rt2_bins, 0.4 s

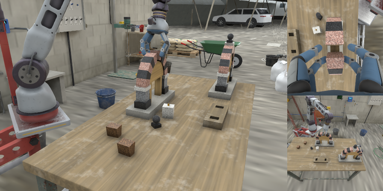R 780 -213 244, -24 -13 -96, -49 87 0, 66, tips 18 -41 146, 18 41 146, -18 28 145, -18 -28 145. Base. Camera 174 -1028 423, 52 78 -35, 83 -56 0

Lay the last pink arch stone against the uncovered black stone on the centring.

0 131 129 122 128 128 128 122 128 128 128 128 128 128 128 128 128 128 128 128 128 128 128
